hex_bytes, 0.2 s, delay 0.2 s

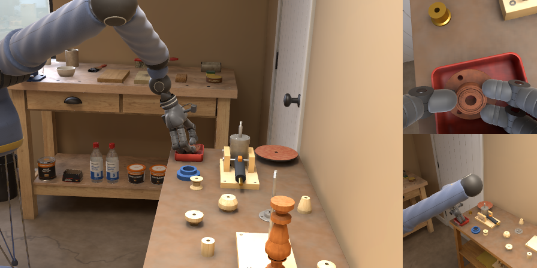R -12 618 1649, 44 90 4, -25 16 -95, 26, tips 0 -25 158, 15 22 160, -15 23 160. Base. Camera 1504, 1 32 95, 100 -4 0

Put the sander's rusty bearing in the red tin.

800800800800800800EDB8007D281A80081980B80081A80B800800800
